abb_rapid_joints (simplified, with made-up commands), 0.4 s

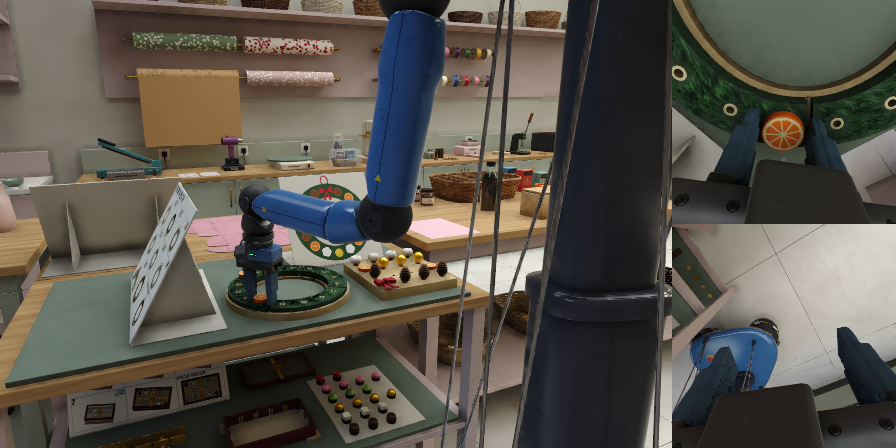R joints 23 29 84 0 -113 -23, 554 -415 210, 0 0 -100, 0 -100 0, 94. L joints 49 2 94 0 -96 -80, 320 494 54, 0 0 -100, -50 -86 0, 44. Torso joints 831. Base. Camera -683 404 466, 97 -8 -24, -9 -100 -1
T_ROB_R: MoveAbsJ [22.7,28.8,84.0,0.0,-112.8,-22.7], v10, fine, tool0;
T_ROB_R: g_MoveTo 94.0;
T_ROB_L: MoveAbsJ [49.4,1.6,94.0,0.3,-95.5,-79.6], v10, fine, tool0;
T_ROB_L: g_MoveTo 43.8;
Set_torso [830.8];
Set_base [0.0,0.0,0.0];

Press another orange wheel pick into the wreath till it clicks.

T_ROB_R: MoveAbsJ [22.8,28.8,84.0,0.0,-112.8,-22.8], v10, fine, tool0;
T_ROB_L: MoveAbsJ [47.8,0.8,98.9,0.2,-99.6,-77.9], v80, fine, tool0;
